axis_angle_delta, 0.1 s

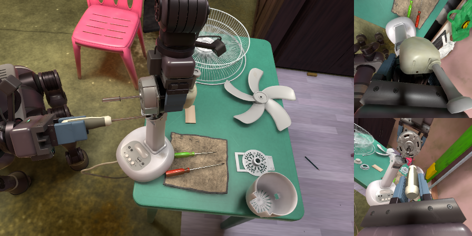R 529 326 1027, 21 98 -4, 71 -12 70, 25. L 532 517 1054, 20 -14 -97, 96 -19 22, 74. Camera 788 368 1447, -42 30 -86, 43 90 10

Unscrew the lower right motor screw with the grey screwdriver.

right position: -0.3 0.0 -0.2; rotation: 0.21 0.98 -0.03 29.3; gripper: 0.0
left position: 0.0 -0.2 0.2; rotation: -0.97 0.23 0.03 1.1; gripper: 6.5
